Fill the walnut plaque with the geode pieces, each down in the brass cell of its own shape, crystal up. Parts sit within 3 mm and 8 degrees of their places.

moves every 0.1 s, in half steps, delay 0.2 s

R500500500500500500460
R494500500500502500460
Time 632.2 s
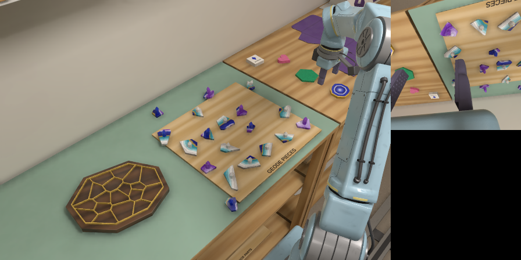C542 R596660480499600500428499430072e592584402

R484500499500506500460
R465500499500514500463
R444500499500522500500
R418500499500528500500
R399500499500536500500
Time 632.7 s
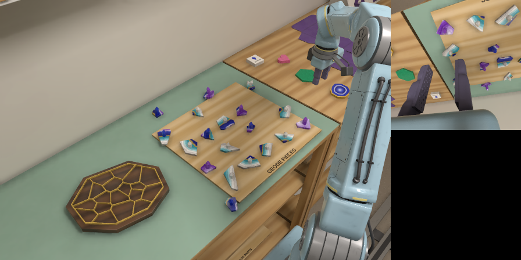C542 R591660480499600500423499436027e590583402

R389504500500542500500
R384510500500544500500
R382520500500544500500
R383528498500544500500
R383538498500544500500
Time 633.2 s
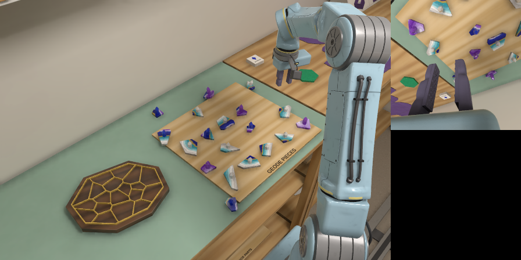C542 R562662480500600500405500469024e577582403

R382546500500544500500
R382552500500544500500
R385554499502544501500
R383558498502544501500
R380560499499544502500
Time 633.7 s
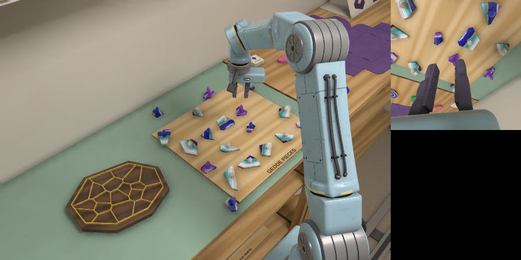C542 R529674479500600500401500510024e560587410

R380560499499544502500
R380560499500544500500e421556525
R385556499502544501500
R389550500502542501500
R398544498500538500500
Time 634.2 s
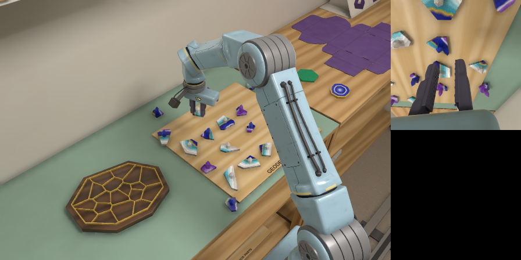C542 R496690479500600500413500550024e538600417

R414538500500532500500
R439528501501524503500
R462518500501514503500
R483510501500506500500
R492504499500502500500
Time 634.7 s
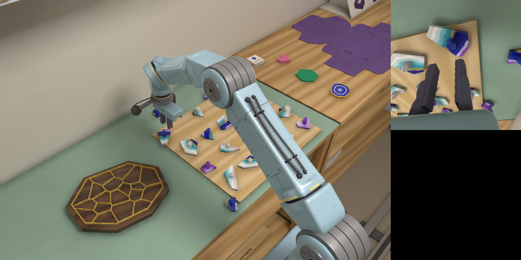C542 R473701479500600500432500573024e520615419

hold
hold
R502502501
R503510497
R506518494
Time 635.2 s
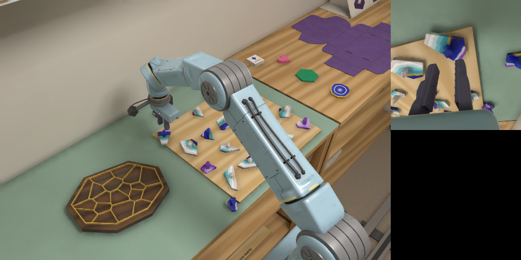C542 R472702479500600500433500575024e518617419

R504526495
R503532499
R500532500
R500526500
R501518498
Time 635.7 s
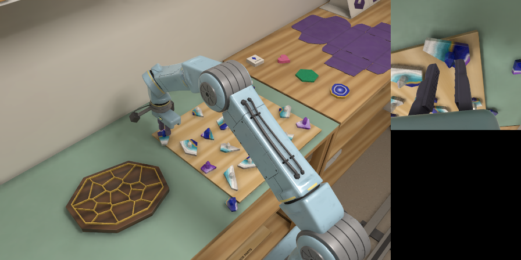C542 R473708478500600500433500575024e518618420

R501512498500500500483
R503506499
R503502499
hold
hold
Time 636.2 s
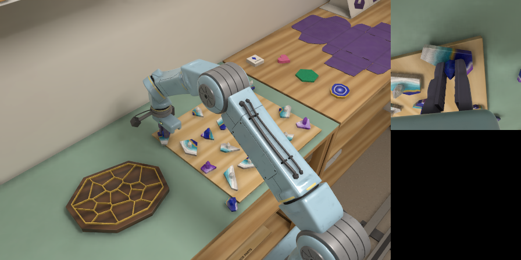C542 R473712477500600500433500575012e517620421

hold
R500486500
R500472500
R499454497500496500500
R498444493498490499500
R494438486500476500500
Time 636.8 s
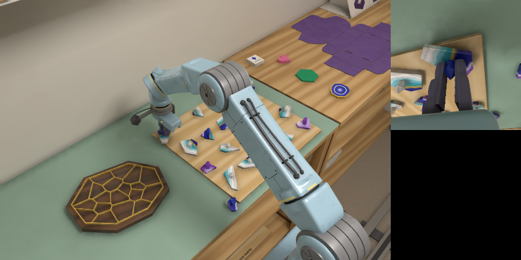C542 R473709477500600500433500575012e518618420

R491440476500462500500
R486458466500446500500
R485476462500434500500e516476490
R482490458498428499500e514482494
R483496457498426499500e508486494
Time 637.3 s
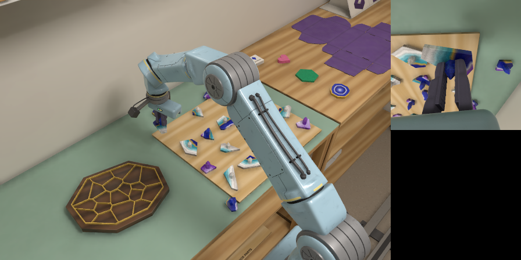C542 R471694472500600500414500552012e521610415

R481500454501424498500e507486492
R481500454500422500500
R481500456500422500500
R481500456500424500500
R480500451500422500500
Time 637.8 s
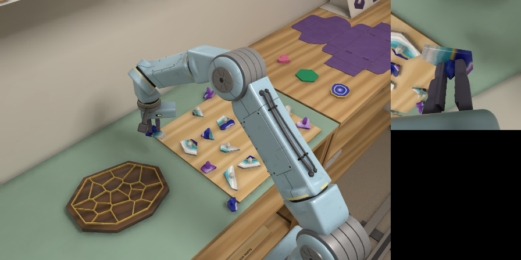C542 R466693460500600499402500482012e523606413

R481500454500422500500
R481500456500424500500
R481500456500424500500
R481500454500424500500
R481500454500424500500
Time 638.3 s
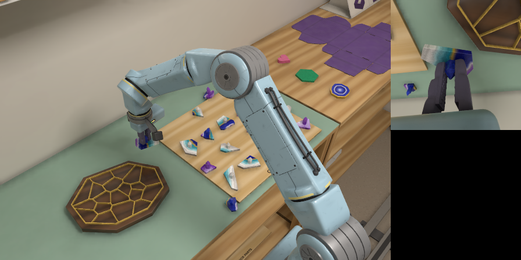C542 R461693447500600499439500420012e524603412

R481502456500422500500
R483504457500424500500e501504504
R485510462500436500500e499508508
R488514471500450500500
R492514480500466500500
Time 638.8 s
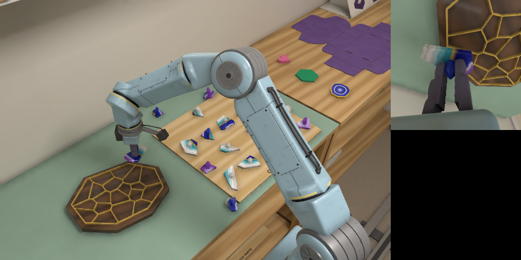C542 R455693434500600500514500401012e524604412

R494510487500478500500
R497506495500490500500
hold
hold
hold
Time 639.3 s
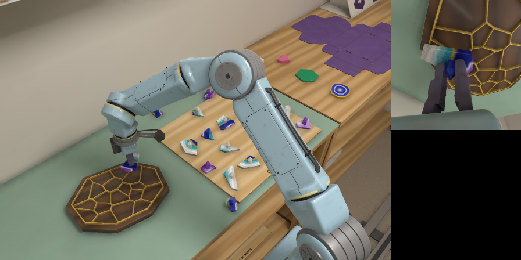C542 R453696430500600500537500407012e523605412

R501510496499500502500
R502524494
R502536494
R501540498500502500500
R500536500
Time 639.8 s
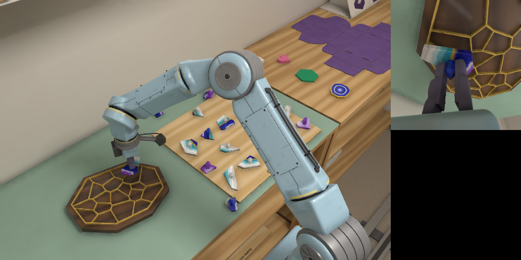C542 R454700429499600500537500407012e523606413

R500526500
R498520499
R498514499
R500508500
R500504500500500500510
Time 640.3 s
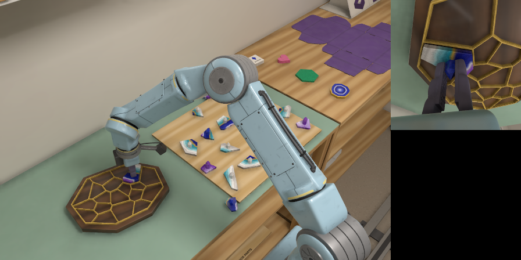C542 R454708429499600499537500407012e520610415

R500502500500500500506
hold
hold
hold
hold
hold
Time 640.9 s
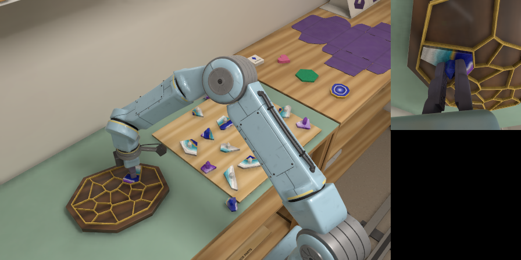C542 R454709429499600499537500407012e520610415

hold
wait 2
R501488498
R501474496
R503460497
R504452499
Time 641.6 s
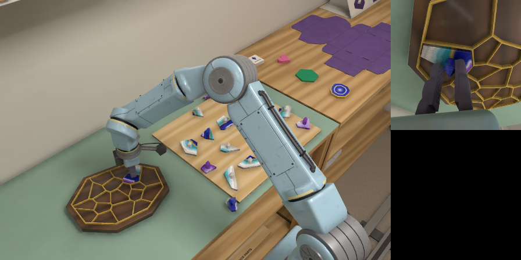C542 R454707429499600500537500407018e520609414

R518454504500504500500
R535464507500510500506
R563480512500516500500
R587494516500522500500
R611500519498528499500
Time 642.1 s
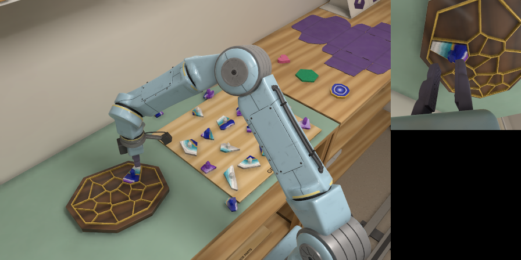C542 R459696430499600500532500405024e526602411

R625502522498530499500e579460496
R627508522501532498500e577464495
R625514522501532498500e568470492
R608518518500528500500
R587518516500522500500
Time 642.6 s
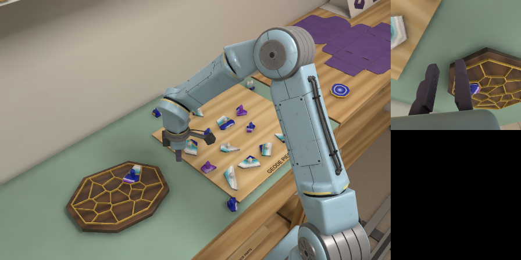C542 R491697435500600500505500400024e545591410

R560516511500514500500
R536512505501508498500
R516506503501504498500
R504502501
hold
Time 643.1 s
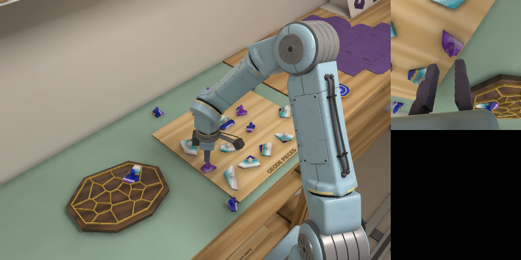C542 R509701438500600500489500401024e555588409

hold
R498510499497500501500
R499520497
R498528499
R499532497
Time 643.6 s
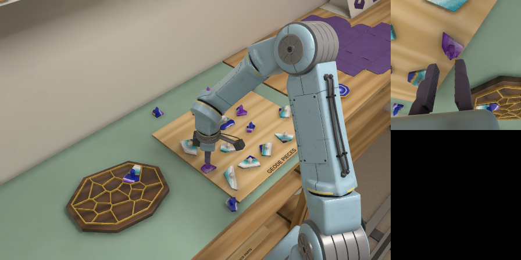C542 R509702438499600499489499401024e555588410

R500532500
R500528500
R500518500
R501512503500500500483
hold
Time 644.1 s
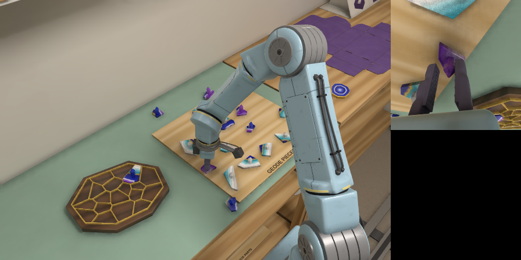C542 R509710438499600499489499401024e552592414

R501502504
hold
hold
hold
hold
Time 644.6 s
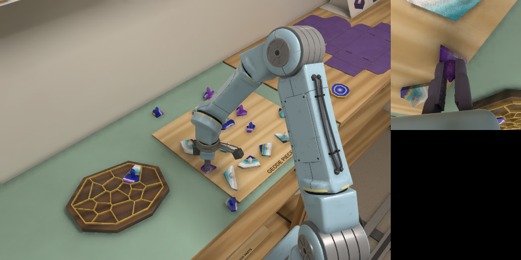C542 R509711439499600499489499401012e551593415

hold
R500488500
R498472499
R493454496500504500500
R483444493500510500500
R460440487500524500500
R435446479498536499500
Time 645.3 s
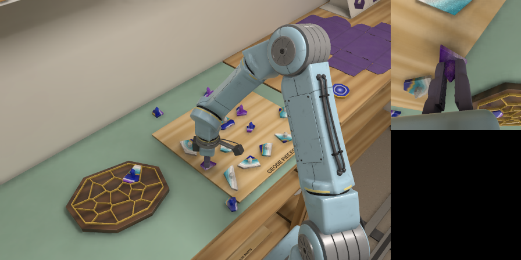C542 R509706438499600499488499401012e553590412

R407460470498550499500
R390478462500562500500
R379492459500568500500
R373498457500570500500e414526481
R374502459500570500500
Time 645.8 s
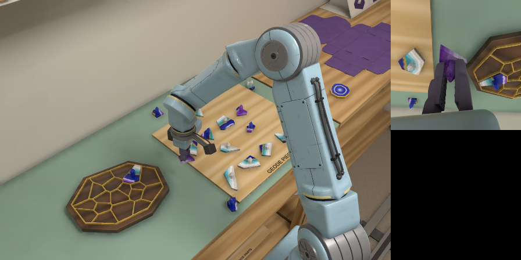C542 R489693432499600499450499413012e542587403

R380504461499568502500
R392510463499560502500
R415514470500550500500
R441514481500536500500
R466510489499520502500
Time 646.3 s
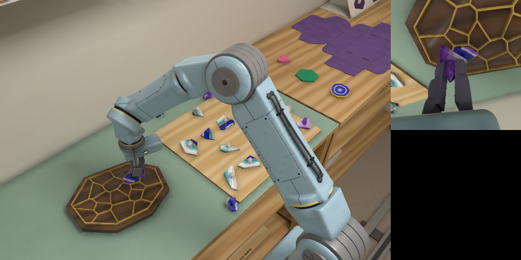C542 R456694421499600499408499460012e519595396

R484506497
R494502498502502501500
hold
R502498501500500500500
hold
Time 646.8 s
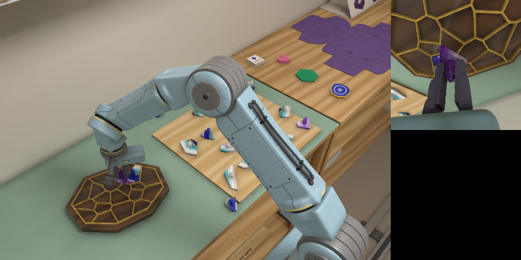C542 R447697418499600500403499478012e511600394

R500500500
R500502500
R501512503
R503524503501500498500
R504534501
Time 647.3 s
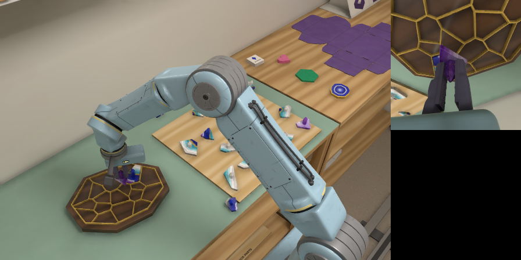C542 R447697418499600500403499478012e511600394

R502538501
R500534500
R500528500
R500520500
R500512500
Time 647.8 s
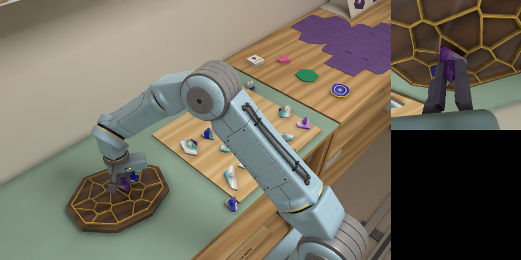C542 R447705418500600500403500478012e508603396

R500508500
R500506500500500500510
R498504499500500500507
R498502499
hold
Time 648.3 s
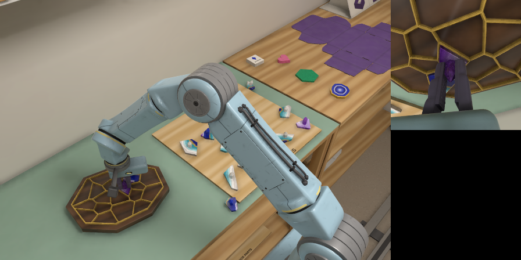C542 R447709418500600500403500478012e507605396

R500498500
hold
hold
hold
R498488499
R496474499
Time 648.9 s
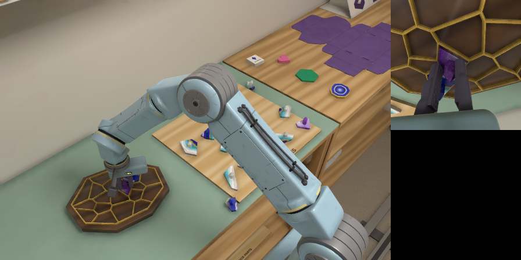C542 R447709418500600500403500478019e507605396

R498458499
R503452503500502500500
R513454513500508500500
R524464524500516500505
R541480543500530500500
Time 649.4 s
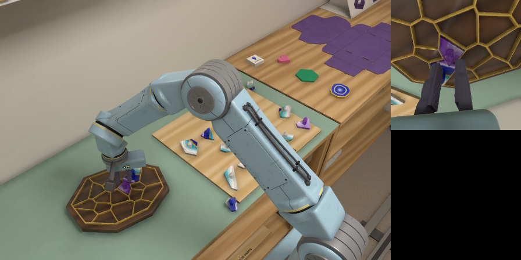C542 R447699418500600500402500479019e511600394

R559494559498540499500e532486523
R573500574498550499500e539488529
R584500586500560500500e539490527
R589502590500562500500
R590506592500564500500
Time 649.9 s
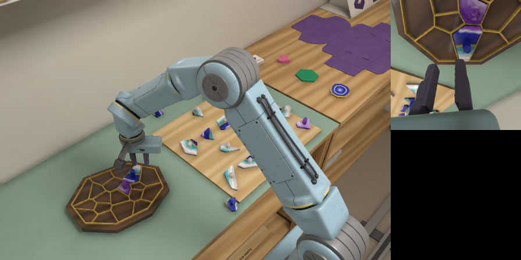C542 R460696431500600499400500509024e518597398

R589514590500562500500
R584520586500560500500
R571524573500550500500
R560524561500542500500
R541518541500530500500
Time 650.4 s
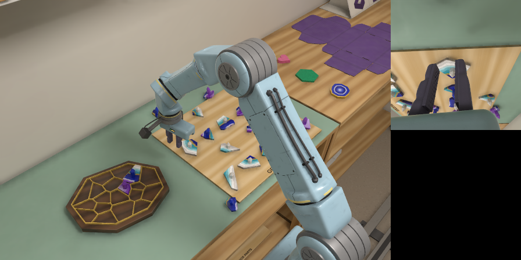C542 R484698456499600500423500563024e527597406

R524512524500516500500
R511506512
R503502503501502498500
hold
R498500499500500500500
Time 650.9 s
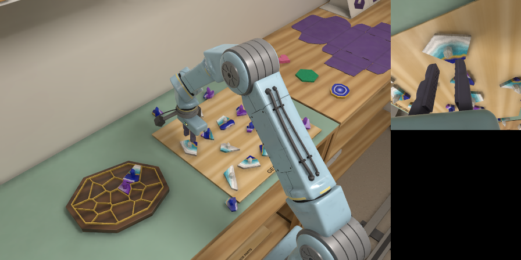C542 R494703466499600499440500580024e529600412

R500502500
R501508496
R502518492499498502500
R502526494
R500528500
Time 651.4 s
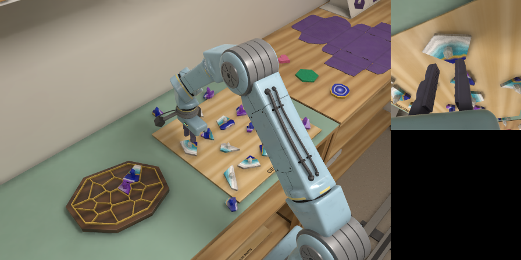C542 R494703466500600500440500580024e528601412

R500526500
R500522500
R501516498
R501510498500500500483
R503504499
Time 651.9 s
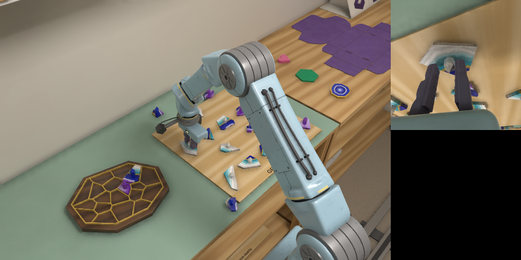C542 R494711465499600499440500580024e527604414

R503502499
R501500498e506498502
Re506498502
hold
hold
